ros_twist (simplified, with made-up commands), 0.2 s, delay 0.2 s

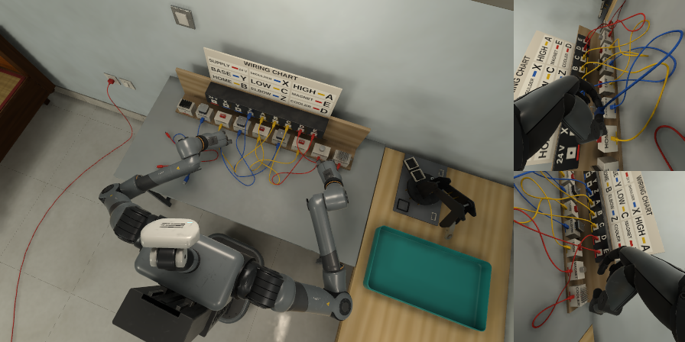R 569 -296 1006, 48 -26 -84, 65 74 15, 16, tips 18 23 107, 26 69 109, 6 44 75, -13 40 67. L 546 186 936, 50 20 -84, -55 83 -13, 3, tips 17 -32 107, 25 -57 109, 6 -45 63, -14 -43 56. Base. Camera 95 -193 2108, 31 14 -94, 41 -91 0

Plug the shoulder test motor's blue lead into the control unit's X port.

right_twist: {linear: {x: 0.000, y: 0.000, z: 0.000}, angular: {x: 0.00, y: 0.00, z: 0.00}}
right_gripper: {position: 0.016}
right_thumb: {thumb_x: 0.000, thumb_y: 0.000, thumb_z: 0.000}
right_index: {index_x: 0.000, index_y: 0.000, index_z: 0.000}
right_middle: {middle_x: 0.000, middle_y: 0.000, middle_z: 0.000}
right_ring: {ring_x: 0.000, ring_y: 0.000, ring_z: 0.000}
left_twist: {linear: {x: 0.206, y: 0.074, z: 0.038}, angular: {x: -0.01, y: 0.00, z: -0.58}}
left_gripper: {position: 0.000}
left_thumb: {thumb_x: 0.000, thumb_y: 0.000, thumb_z: 0.000}
left_index: {index_x: 0.000, index_y: 0.000, index_z: 0.000}
left_middle: {middle_x: 0.000, middle_y: 0.000, middle_z: 0.000}
left_ring: {ring_x: 0.000, ring_y: 0.000, ring_z: 0.000}
cmd_vel: {linear: {x: 0.000, y: 0.000}, angular: {z: 0.00}}
